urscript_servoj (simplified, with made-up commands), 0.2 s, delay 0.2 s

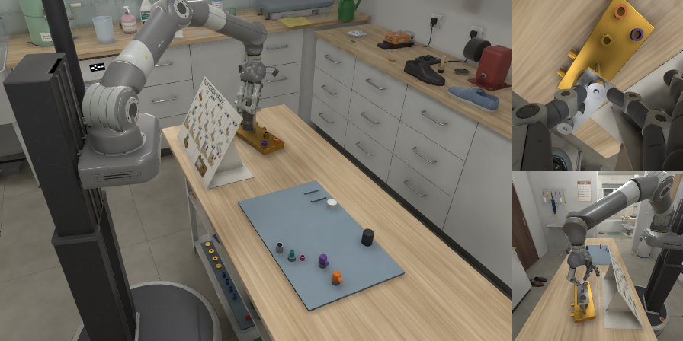R joints -64 61 -31 62 10 75 132, 530 533 181, 0 1 -100, -50 -87 -1, 26, tips 0 -27 176, 30 95 176, 0 23 177, -30 94 176. Torso joints 880. Base. Camera 268 -1061 936, 14 81 -57, 99 -17 0
servoj([-1.1178, 1.0709, -0.5412, 1.0872, 0.1707, 1.3040, 2.3084])
rq_move(211)
set_thumb([0.000, -0.027, 0.176])
set_index([0.030, 0.095, 0.176])
set_middle([0.000, 0.023, 0.177])
set_ring([-0.030, 0.094, 0.176])
set_torso([0.880])
set_base([0.000, 0.000, 0.0000])

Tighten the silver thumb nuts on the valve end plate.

servoj([-1.0385, 1.0381, -0.3770, 1.0781, 0.0156, 1.2750, 1.6786])
rq_move(196)
set_thumb([0.000, -0.030, 0.176])
set_index([0.030, 0.118, 0.163])
set_middle([0.000, 0.028, 0.178])
set_ring([-0.030, 0.117, 0.163])
set_base([0.000, 0.000, 0.0005])
